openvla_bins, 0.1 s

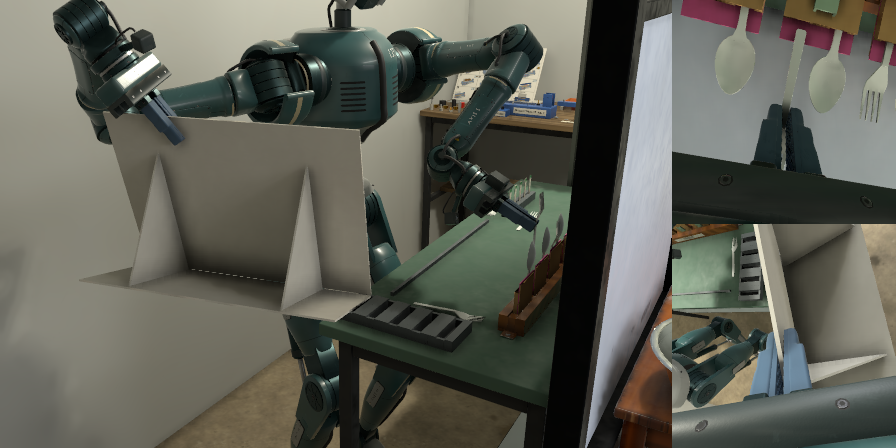R -245 -138 1054, 59 74 31, -31 56 -77, 3. L 370 -1 1304, 75 58 -33, 56 -30 77, 6. Base. Camera 623, -1 -94 -34

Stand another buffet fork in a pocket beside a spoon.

128 128 128 128 128 128 0 130 130 127 128 128 128 0 128 128 128
